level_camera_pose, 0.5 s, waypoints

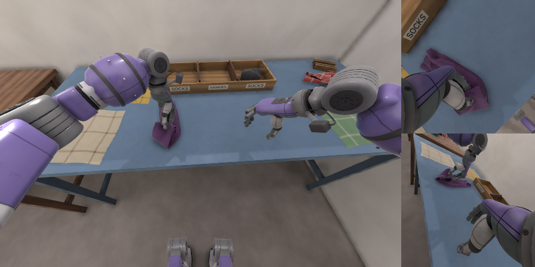R 191 350 272, 0 100 0, -72 0 70, 62, tips 15 8 125, 21 86 125, 4 86 126, -13 86 122. L -134 403 323, -13 67 -73, -13 -74 -66, 4, tips 16 -41 122, 21 -59 124, 4 -60 124, -12 -57 122. Base. Head 0 54. Camera 452, 0 81 59, 100 0 0
R548587318500600500428500570062t500500500i500500500m500500500r500500500 L467601331487567427487426434004t500500500i500500500m500500500r500500500 B500500500 E500500

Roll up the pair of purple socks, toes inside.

R548587318500600500428500569063 L467602333488562422490421439000t500492497i499506498m500502499
